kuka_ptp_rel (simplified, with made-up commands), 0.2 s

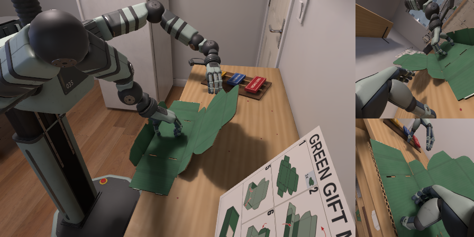R joints 122 11 52 125 44 26 -6, 429 -13 895, -1 1 -100, 93 38 0, 44, tips 13 11 104, 17 68 105, 3 67 105, -10 68 102. L joints 108 48 37 78 -24 -49 -85, 558 191 949, 11 -49 -87, -21 84 -50, 81, tips 13 10 103, 18 -89 104, 3 -89 105, -11 -90 102. Torso joints 707. Base. Camera 611 -583 1399, -19 78 -60, 98 22 -4

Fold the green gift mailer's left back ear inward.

R: GRIP(53.0)
L: PTP_REL {A1 5.82, A2 -1.24, A3 -5.42, A4 2.94, A5 5.75, A6 4.01, A7 0.53}
